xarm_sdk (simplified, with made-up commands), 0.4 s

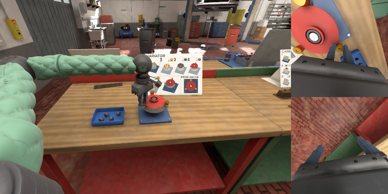R 660 -559 224, 0 0 -100, 0 100 0, 110. L 615 347 109, 0 0 -100, -98 20 0, 23. Head 31 32. Camera 136 45 503, 72 43 -54, 51 -86 0
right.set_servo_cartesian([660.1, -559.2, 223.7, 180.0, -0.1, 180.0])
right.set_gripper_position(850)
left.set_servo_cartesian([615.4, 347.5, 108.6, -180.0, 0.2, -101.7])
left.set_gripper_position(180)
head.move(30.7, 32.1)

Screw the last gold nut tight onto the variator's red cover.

right.set_servo_cartesian([660.4, -559.3, 223.4, 180.0, -0.1, 180.0])
left.set_servo_cartesian([615.3, 347.4, 108.2, -180.0, 0.2, -151.9])
left.set_gripper_position(2)
head.move(30.6, 32.1)
